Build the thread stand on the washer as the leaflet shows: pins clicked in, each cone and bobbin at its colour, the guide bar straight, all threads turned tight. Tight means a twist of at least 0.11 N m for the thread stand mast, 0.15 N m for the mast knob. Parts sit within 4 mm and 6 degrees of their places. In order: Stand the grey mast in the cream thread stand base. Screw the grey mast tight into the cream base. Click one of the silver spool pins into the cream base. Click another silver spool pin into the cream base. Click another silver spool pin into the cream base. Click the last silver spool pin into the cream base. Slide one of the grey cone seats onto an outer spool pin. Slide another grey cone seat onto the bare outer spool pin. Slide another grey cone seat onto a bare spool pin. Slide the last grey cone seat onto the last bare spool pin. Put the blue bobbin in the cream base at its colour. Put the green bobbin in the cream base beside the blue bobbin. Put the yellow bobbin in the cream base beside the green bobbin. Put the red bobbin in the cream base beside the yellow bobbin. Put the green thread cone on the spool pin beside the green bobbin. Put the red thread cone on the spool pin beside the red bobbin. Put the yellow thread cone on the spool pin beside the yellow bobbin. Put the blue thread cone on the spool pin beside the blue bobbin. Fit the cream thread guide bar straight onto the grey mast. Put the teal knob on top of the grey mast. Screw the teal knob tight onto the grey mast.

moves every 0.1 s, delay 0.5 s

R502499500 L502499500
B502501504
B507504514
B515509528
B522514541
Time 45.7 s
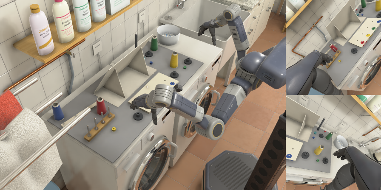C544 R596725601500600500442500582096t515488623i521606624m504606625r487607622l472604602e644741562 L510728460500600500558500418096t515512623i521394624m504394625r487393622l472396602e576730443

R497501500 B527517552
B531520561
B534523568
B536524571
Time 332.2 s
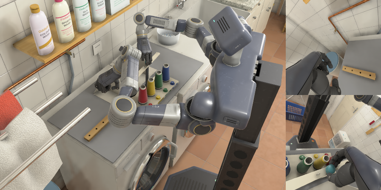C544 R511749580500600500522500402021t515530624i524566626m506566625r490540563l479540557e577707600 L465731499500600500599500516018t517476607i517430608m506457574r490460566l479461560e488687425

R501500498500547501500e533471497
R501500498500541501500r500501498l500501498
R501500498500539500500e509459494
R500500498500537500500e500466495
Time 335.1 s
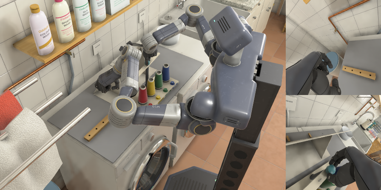C544 R512749580500600500509500600023t514528625i524566626m506566626r490543556l478542551e572686596 L465731499500600500599500516018t517476607i517430608m506457574r490460566l479461560e488687425

R503498499500445501500r500499506l501499505e557519511
R502499499500449501500
R501500499500452501500r500499504l500500503e544517501
R500500499499455501500r500500502l500500502
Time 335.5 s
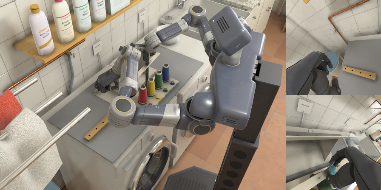C544 R511749579501600499478501598031t515524625i524570626m506570626r490542556l478542552e577688599 L464731499500600500599500516018t517476607i517430608m506457574r490460566l479461560e488687425

R501499500499458501500r500500502
R501499500499459501500r500500502
R501499500499459501500
R501499500499459500500l501499501
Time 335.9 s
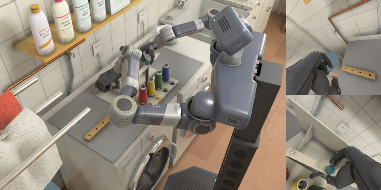C544 R512748579502600500415502552033t515523625i524571626m506571626r490541563l478540557e601696604 L465731499500600500599500516018t517476607i517430608m506457574r490460566l479461560e488687425

R500499499500456500500e476529500
R500500499500451501500
R500501499500447500500
R500500499500445500500e451493499
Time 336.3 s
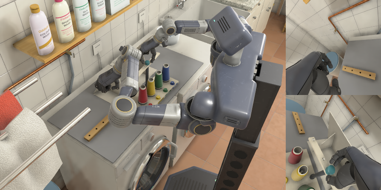C544 R512748580501600500401501490033t515523625i524571626m506571626r490540566l478540559e612705603 L465731499500600500599500516018t517476607i517430608m506457574r490460566l479461560e488687425

R500499499500444500500e447484496
R500498499500443500500e445481491
R500499499500448500500e451472489
R501499499500469500500
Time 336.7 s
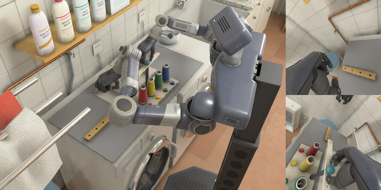C544 R512748580501600499431500428033t515523625i524571626m506571626r490540566l479539560e604716603 L465731499500600500599500516018t517476607i517430608m506457574r490460566l479461560e488687425

hold
hold
hold
hold
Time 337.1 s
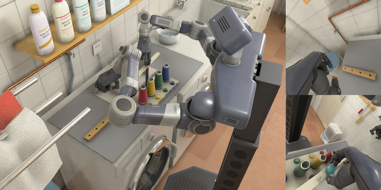C544 R512748580501600498509498400033t515523625i524571626m506571626r490540566l479539560e582712601 L465731499500600500599500516018t517476607i517430608m506457574r490460566l479461560e488687425

Rt500502500i500498500m500498500
R499501499501501500500t500506500i500494500m500494500
R500503499501503500500t500506500i500494500
R501502499t500506500i500494500m500494500
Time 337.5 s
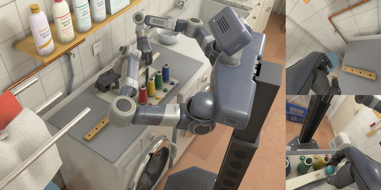C544 R512748580501600499526499404033t515523625i524571626m506571626r490540566l479539560e575707600 L465731499500600500599500516018t517476607i517430608m506457574r490460566l479461560e488687425

Rt500501499i500498499m500498499
Rt501506498i499496498m500497498r500500499l500500499
Rt501511497i499494498m500495498r500500497l500500497
R501500500t501514496i499492498m500494497l501500497
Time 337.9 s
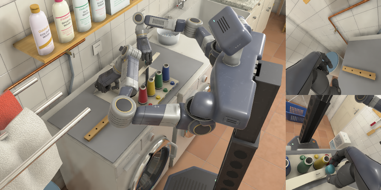C544 R511749580501600499525499403025t515527625i524567626m506567626r490540566l479539560e575707600 L465731499500600500599500516018t517476607i517430608m506457574r490460566l479461560e488687425

R501500500500504500500t501513497r500500497e502496501
R501500500500524500500t501512497r500500497l501501498e522501506
R502499499501546500500i498492498m499494498l501500498
R502500499501555500500r500500497l500500498e554507510
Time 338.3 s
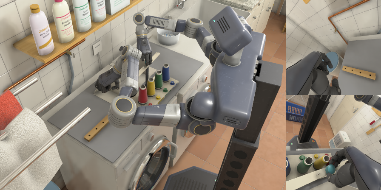C544 R511749580501600500524499403022t515529624i524566625m506565625r490540566l479539559e576707600 L465731499500600500599500516018t517476607i517430608m506457574r490460566l479461560e488687425

R502500499500557501500l500500498e554499507
R501499499500555501500r500501497l500500498
R501499499500553500500e542486500
R500499498500548500500t503512496r500501498l500501498e531469497
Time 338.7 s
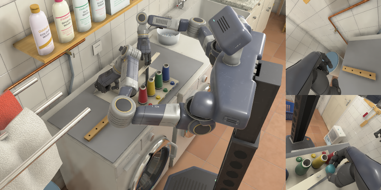C544 R511749580502600500498500400021t515530624i525566625m507565625r490540562l479540556e580707601 L464731499500600500599500516018t517476607i517430608m506457574r490460566l479461560e488687425

R500500498500542501500
R501499498500538501500e510462494
R501499498500537500500r500501499l500501499e501474496
R500500498500536500500e492496500
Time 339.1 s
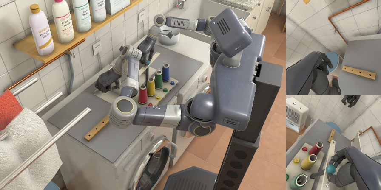C544 R512749580502600500424501435021t514530624i524565625m506565625r490540559l479540553e603707604 L465731499500600500599500516018t517476607i517430608m506457574r490460566l479461560e488689426

R500499498500536500500e484514504
R500499498500539500500t503513497m500496499r499501499l500501500e475521506
R500499498501544499500
R499499498501548499500
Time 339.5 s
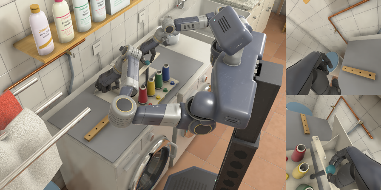C544 R512749580501600499400501493021t515529624i524565625m506564625r490541557l478541551e613692602 L465731499500600500599500516018t517476607i517430608m506457574r490460566l479461560e488687425

R499500498501553499500e440489494
R499499498501556499500
R499500498501557499500e438486482
R499500499501551499500e451479480
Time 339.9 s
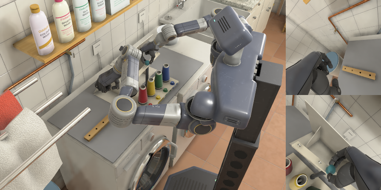C544 R512749580501600499413501549021t514529624i524565625m506564625r490542556l478542551e608695603 L465731499500600500599500516018t517476607i517430608m506457574r490460566l479461560e488687426

R499499499501529499500
R500499499500509499500
R500499499
Rt506514496i499494498m500495498r500501500
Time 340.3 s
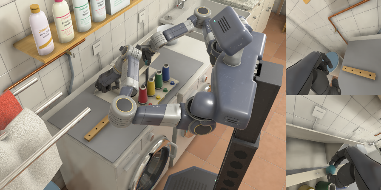C544 R512749580500600499475501597021t513528624i524564625m506564625r490542556l478542551e584692601 L465731499500600500599500516018t517476607i517430608m506457574r490460566l479461560e488687426

R501500500500500500500
hold
hold
hold
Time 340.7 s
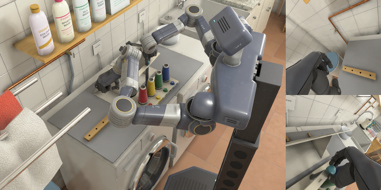C544 R511749580500600500511500599021t513529624i524564625m506565625r490542556l478542551e572687596 L465731499500600500599500516018t517476607i517430608m506457574r490460566l479461560e488687426

R499499499499499499500t504510498i499495499m500496499
R499499499499497499500t501503500i500499500m500499500
R499499499t500499500i500501500m500501500
R499499498499495500500t500498500i500502500m500502500
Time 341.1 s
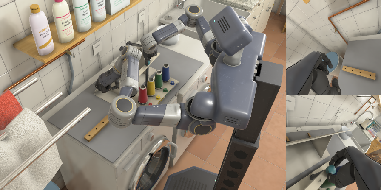C544 R512749580500600500511500599021t514529624i523564625m506564625r490543556l478542551e572687596 L465731499500600500599500516018t517476607i517430608m506457574r490460566l479461560e488687425

R500498498499476500500t500497500i500503500m500503500e520509510
R502496499499455500500i500503500m500503500e541517517
R503497499500445500500e554522518
R504498499500444500500t501499500r500499501l500499501
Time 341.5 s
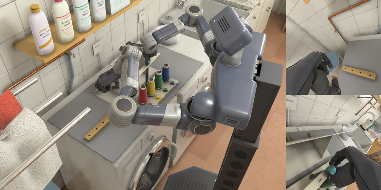C544 R511749580500600500509500600022t513527624i523565625m505565625r490543556l478542551e572687596 L465731499500600500599500516018t517476607i517430608m506457574r490460566l479461560e488687425

R503499499500448500500i500501500r500500503l501498504e554517507
R501499499499452501500t501499500i500501500m501501500r500500504l500499503
R500500499499455501500t501499500i500501500r500499503l501498505e538519500
R500500500499458501500i500501500r500497504l500500503
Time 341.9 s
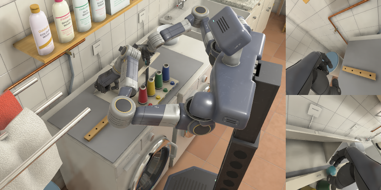C544 R511748579501600499463501593029t513525624i523568625m505569625r490543556l478542551e581690600 L464731499500600500599500516018t517476607i517430608m506457574r490460566l479461560e488687425

R501500500499459500500r500498504l500500503
R501499500499459501500r500499505l500500502
R501499500499458501500r500500502
R501499500500457500500r500500502l501500501e481529500
